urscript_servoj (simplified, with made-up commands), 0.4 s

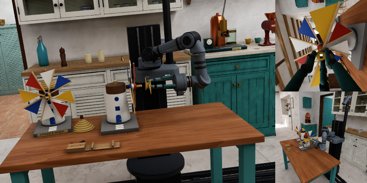R joints -3 -43 65 109 -84 118 8, 450 -43 205, 0 -100 2, -61 -2 -79, 30. Torso joints 689. Base. Camera 2079 -227 583, -97 7 -24, 9 99 -9
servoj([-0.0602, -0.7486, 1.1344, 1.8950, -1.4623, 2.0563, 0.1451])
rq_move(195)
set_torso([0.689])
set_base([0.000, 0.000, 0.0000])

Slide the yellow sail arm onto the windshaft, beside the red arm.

servoj([0.0361, -0.8309, 1.1290, 1.9266, -1.4613, 2.0298, 0.1767])
rq_move(206)
